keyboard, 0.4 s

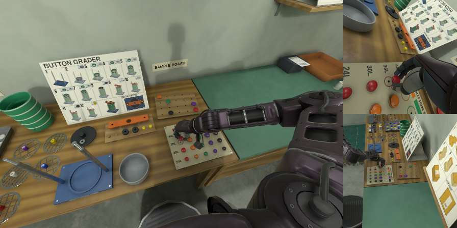R 44 542 304, 0 100 1, -85 0 52, 17, tips 12 24 105, 21 54 106, 6 53 105, -9 35 48, -18 35 44. Base. Head -20 51. Camera 582, 0 78 63, 100 0 0

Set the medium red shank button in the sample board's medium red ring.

> a1 f3 s4 q1 x15
